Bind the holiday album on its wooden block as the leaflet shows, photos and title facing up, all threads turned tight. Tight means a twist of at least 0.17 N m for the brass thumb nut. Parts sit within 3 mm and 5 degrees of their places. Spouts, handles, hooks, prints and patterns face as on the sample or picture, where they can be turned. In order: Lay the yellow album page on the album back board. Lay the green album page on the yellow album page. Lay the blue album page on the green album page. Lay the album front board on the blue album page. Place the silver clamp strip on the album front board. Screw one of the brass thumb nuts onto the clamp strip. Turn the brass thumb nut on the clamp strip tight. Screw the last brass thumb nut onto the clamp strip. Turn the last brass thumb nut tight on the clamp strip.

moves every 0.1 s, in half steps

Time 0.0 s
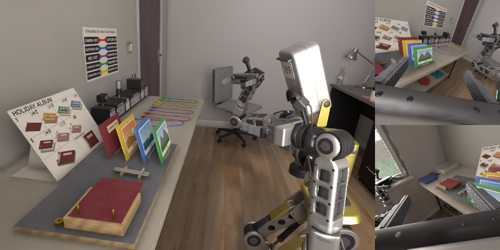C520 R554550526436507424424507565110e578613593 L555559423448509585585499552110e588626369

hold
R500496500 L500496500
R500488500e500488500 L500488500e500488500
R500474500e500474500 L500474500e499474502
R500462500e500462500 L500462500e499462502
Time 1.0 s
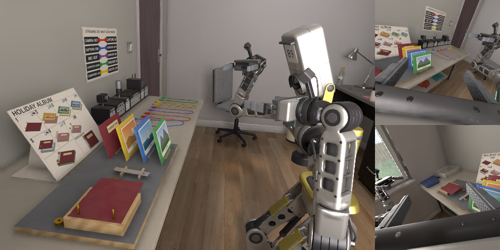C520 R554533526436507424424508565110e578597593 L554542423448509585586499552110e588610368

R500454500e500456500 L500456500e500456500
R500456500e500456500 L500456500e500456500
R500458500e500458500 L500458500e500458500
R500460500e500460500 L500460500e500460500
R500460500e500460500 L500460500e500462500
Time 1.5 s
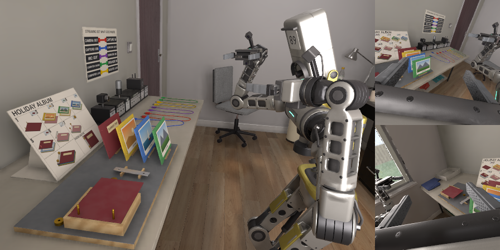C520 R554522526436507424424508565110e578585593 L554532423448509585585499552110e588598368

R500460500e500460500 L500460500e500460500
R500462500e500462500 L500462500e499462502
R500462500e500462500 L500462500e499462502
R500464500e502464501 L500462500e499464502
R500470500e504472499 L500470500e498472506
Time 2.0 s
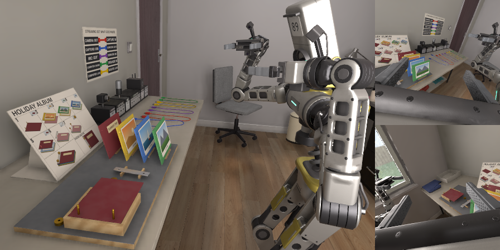C520 R554512526436507424424508565110e578575593 L554521423448509585585499552110e588588368

R500482500 L500484500e500484506
Le499496504
R500500500 L500500500
hold
hold
hold
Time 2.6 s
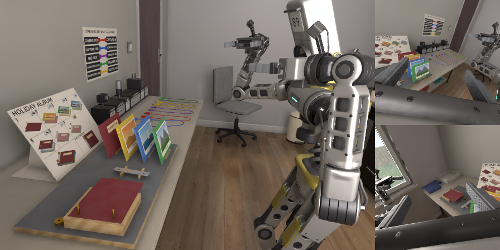C520 R554510526436507424424508565110e578573593 L555519423448509585585499552110e588586369

hold
R499500496502498499500
R497504489504496499500
R493506481507494498500
R489510474512490495500e492484498
R487514465516486494500e492476498
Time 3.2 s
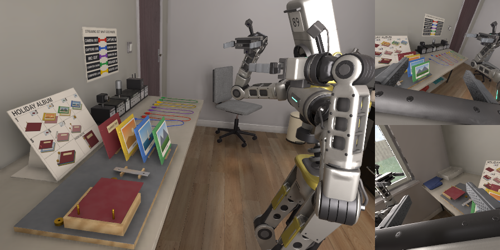C520 R552511522440513421421506561110e577571592 L555519423448509585585499552110e588586369

R486518461518484495500e491476495
R484524454521482493500e488474492
R483530449523482492500e488468492
R481534449526482491500e488464492
R479540448528480489500e486462490
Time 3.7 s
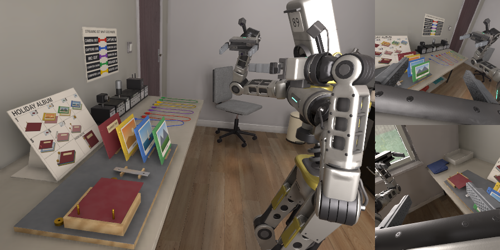C520 R548518510454533417412500548110e574563590 L555519423448509585585499552110e588586369

R477546450530480488500e485460487
R474550451530480488500e489456488 Le500500500
R473554457530482488500e493452490
R471560465529484487500e495454490
R468562472529486487500e495454488
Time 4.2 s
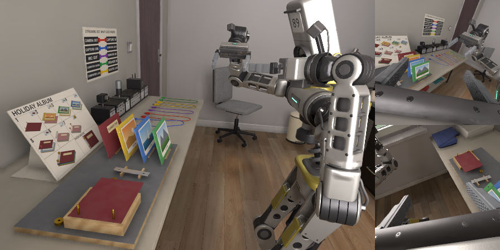C520 R541532497474560424405499532110e571551587 L555519423448509585585499552110e588586368

R466562482529490487500e496454486
R463562491529492487500e499452487
R460560503526494489500e501452488
R457556513524498490500e505456491
R457552521521500491500e507458491
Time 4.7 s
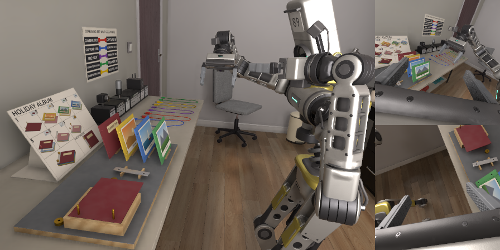C520 R531548496487579440403503525110e571539583 L555519423448509585585499552110e588586369

R459546528521502493500e507462491
R460540532518504495500e507464491
R462532537516506496500e509466492
R464526538513506498500e509468492
R469520537513506498500e509472492
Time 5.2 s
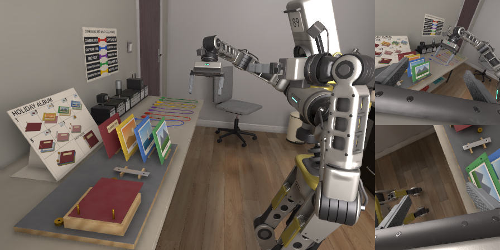C520 R520559504489588454404504529110e573530581 L555519423448509585585499552110e588586369

R474516534511504499500e506476493
R479512529508504500500e505482495
R485508523506504500500e505488497
R490502514e503492497
R494500507502502501500
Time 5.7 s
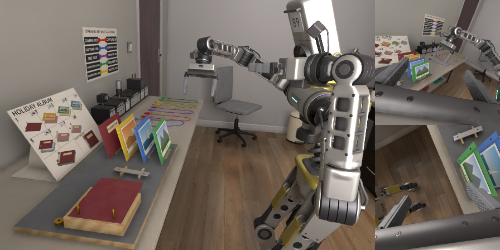C520 R515561511489591460405502532110e574525580 L555519423448509585585499552110e588586369

hold
hold
hold
B500500509
B500500525
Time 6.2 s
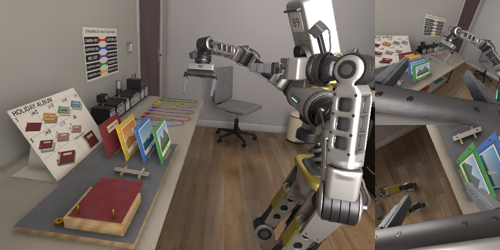C520 R514561510489591461405502531110e573525580 L556519422447509584585499553110e589586368

L501500498 B500500542
R501500496 L501500496 B500500555
R501502496500498500500 B500500563
B500500565
R500500500 B500500559
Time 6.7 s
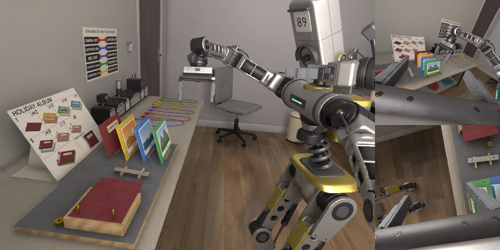C520 R512562483498591459400502509110e556525565 L571519406430509571571499570110e613586361

B500500548
B500500532
hold
R499500504500502500500 L497500503 B506500500
B516500495
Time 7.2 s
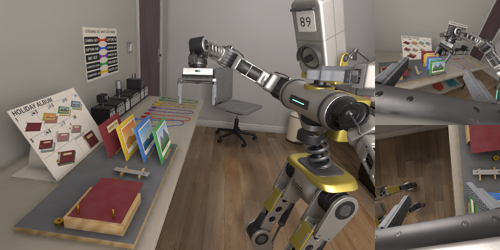C520 R512561474501591459400502502110e547525557 L577519402425509565566499575110e624586360

B528500494
B538500493
B548500491
B555499489
B561499488
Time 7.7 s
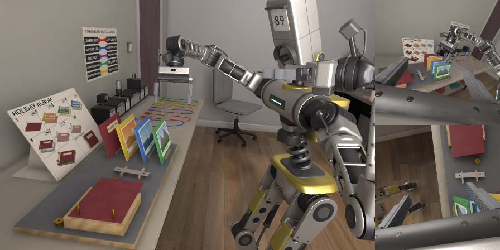C520 R490561474499591459400502506110e528525556 L553519400427509568568499573110e600586356

B565499487
B567499486
B567499486
B565499487
B561500488
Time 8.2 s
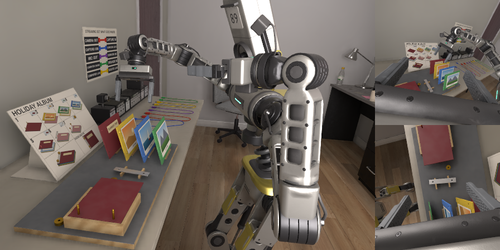C520 R455562476497591459401502511110e497525556 L513519399430509571572499570110e558586353

B555500489
B547500491
B538499493
B527499494
B516500496
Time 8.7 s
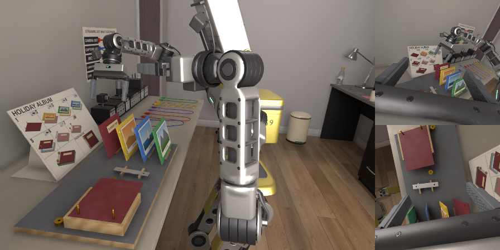C520 R430562478496591459401502514110e476525557 L486519399433509574574499567110e530586352

hold
hold
hold
hold
hold
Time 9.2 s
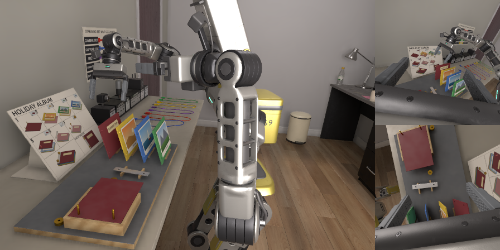C520 R430562478496591459401502514110e475525557 L486519399433509574574499567110e529586352

hold
hold
hold
Le523498494
Le543494489
Le547492488
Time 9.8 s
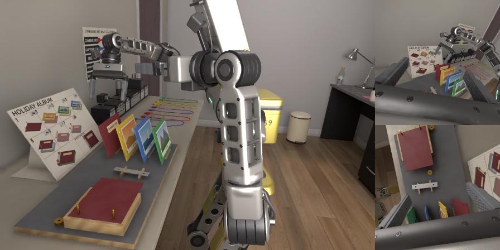C520 R430561478496591459401502514110e475525557 L486519399433509574574499567110e533585351

Le542490491
Le540490493
Le539490495
Le535490495
Le535488495
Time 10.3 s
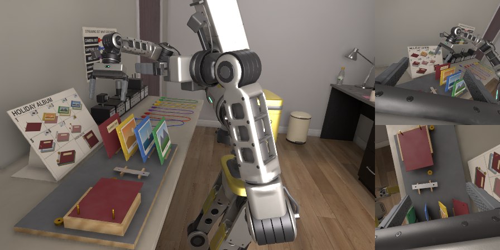C520 R430561478496591459401502514110e475525557 L486519399433509574574499567110e544582349

Le537488496
hold
hold
hold
R501508504 L493508502504500499500
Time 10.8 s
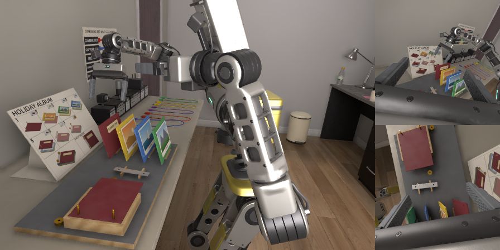C520 R430562478496591459401502514110e475525557 L486519399433509574574499567110e548581349

R501516513500500500460 L484518504509502498460e510516507
R502528523500500500460 L471534508516504496460
R503540532501500498460 L459546513523504494460
R503552540499500498461 L448558516527504493465
R501558546499500498500 L439566518531506492500
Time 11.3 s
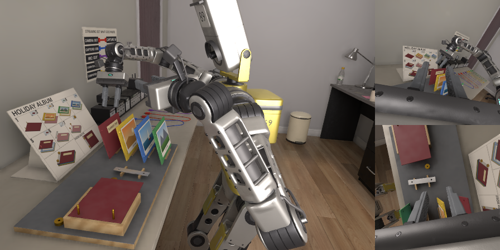C520 R430572486497591459401503514035e476530564 L475531402436497577576483563035e551590353

R503562547500500494500 L437570517534506491500
R502564542498500491500 L437570517536506491500
R502566538498500487500 L439570516534506491500
R503564532499500483500 L446570516534506491500
R507560521499500481500 L462570518534506491500
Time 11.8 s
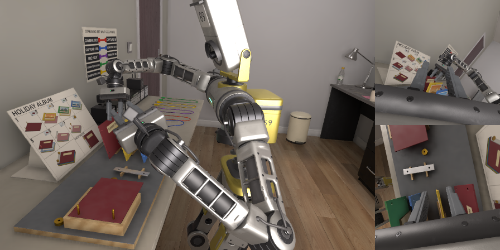C520 R431589496507590458402514514035e477539571 L459550407440477577577459548035e551603361

R509556511499500483500e494526500 L480570517534506491500
R512548503498500485500e496516499 L505570518534506491500
R510538501497500489500 L524570519534506491500
R509526498498500491500 L534570520534506491500
R504516499 L538570521534506491500
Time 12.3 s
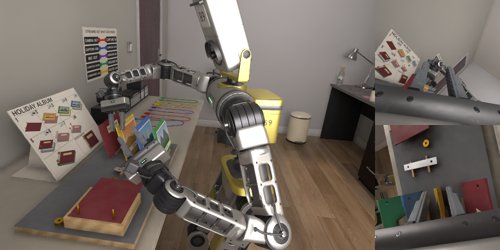C520 R434599497517588456404526514035e476545571 L463568412441458569575440527035e559619382

R502508499 L540570522534508491500
R500502500500500500500 L538570519533508493500
L538572519533506493500
L536572519534506491500
L534564518529506492500
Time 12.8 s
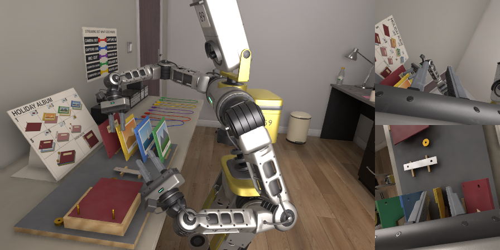C520 R434600497518588456404526514035e476545571 L473587417441442556571430502035e574623406

L529554515524506495500
L520538510518504495500
L511524505511504497500
L506512502
hold
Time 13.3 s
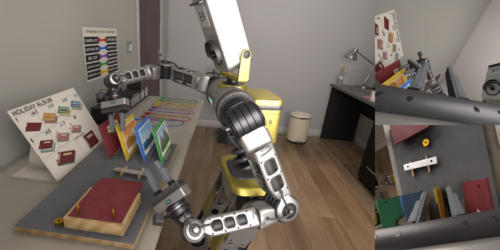C520 R434600497517588456404526514035e476545571 L477595419441437551570429492035e578622414

L500500500500500500500
hold
R500500500500500500465
hold
hold
hold
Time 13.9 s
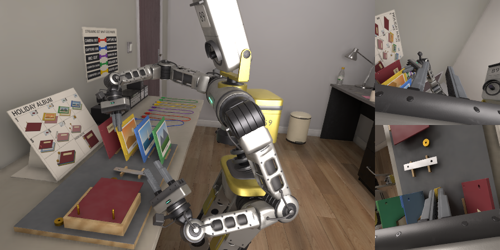C520 R434600497518588456404526514005e476545571 L477595419441437551570429492035e578622414

R500500500
R500496500
R499490498
R496482491
R495476480
R493472460
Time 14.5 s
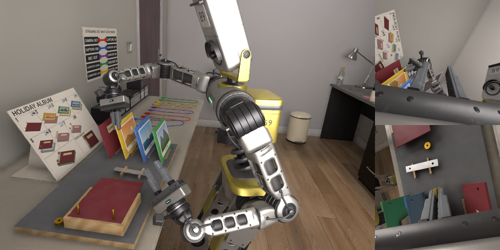C520 R433596495517588456404526514005e475544569 L477595419441437551570429492035e578622414

R492470441501500504500
R491470421502500509500
R491470406501502511500
R491472400501500511500
R491472400502500513500
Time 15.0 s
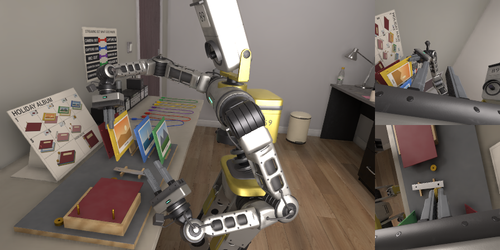C520 R431588474511590457403519514005e469539554 L477595419441437551570429492035e578622414

R493470400501500513500e484470418
R496468403500502508500
R506466412498502499500
R518464422494502492500
R531460434488502482500
